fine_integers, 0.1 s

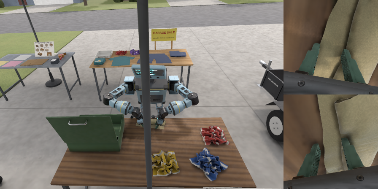R 445 -76 22, -11 34 -93, -99 -2 11, 40. L 456 47 21, -10 -33 -94, -99 0 10, 40. Base. Camera 1729 16 1265, -83 -6 -56, -5 100 -5
44469,-7634,2160,-20747,20726,4800,4011,45604,4727,2150,20119,-19799,2383,4035,0,0,0

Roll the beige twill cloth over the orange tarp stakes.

44503,-7637,2248,-20771,20806,4990,4013,45672,4696,2236,20076,-19716,2269,4039,-4,-1,0
